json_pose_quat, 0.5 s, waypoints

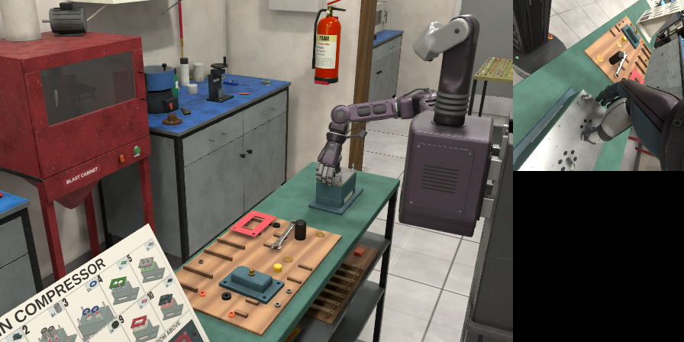R 402 -401 109, 4 -28 -96, 10 96 -27, 57, tips 13 4 105, 18 74 106, 3 74 105, -11 75 102, -23 76 91. Base. Camera -14 1079 775, 39 -83 -39, -91 -42 0
{"arm": {"position": [0.402, -0.401, 0.109], "rotation": [0.029, 0.045, 0.989, -0.138], "gripper": 0.057, "thumb": [0.013, 0.004, 0.105], "index": [0.018, 0.074, 0.106], "middle": [0.003, 0.074, 0.105], "ring": [-0.011, 0.075, 0.102], "little": [-0.023, 0.076, 0.091]}, "base": [0.000, 0.000, 0.000]}

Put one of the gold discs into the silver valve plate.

{"arm": {"position": [0.402, -0.402, 0.152], "rotation": [0.029, 0.045, 0.988, -0.144], "thumb": [0.013, 0.005, 0.105], "index": [0.018, 0.075, 0.106]}}
